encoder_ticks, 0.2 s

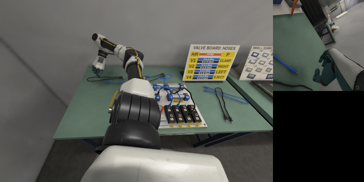R joints 14 79 57 121 -104 -128, 326 -609 108, 35 13 -93, -12 99 9, 13, tips 17 27 106, 17 67 108, 6 43 74, -10 40 66, -22 39 60. Torso joints 341. Base. Head -85 49. Camera 16 -85 578, 3 -65 -76, -100 -9 4
2209,2952,2701,3423,863,596,13,17,27,106,17,67,108,6,43,74,-10,40,66,-22,39,60,341,0,0,2048,1082,2604

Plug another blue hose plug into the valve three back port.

2272,2926,2711,3366,827,663,13,17,27,107,17,67,108,6,43,74,-10,40,66,-21,39,60,341,0,0,2048,1082,2604
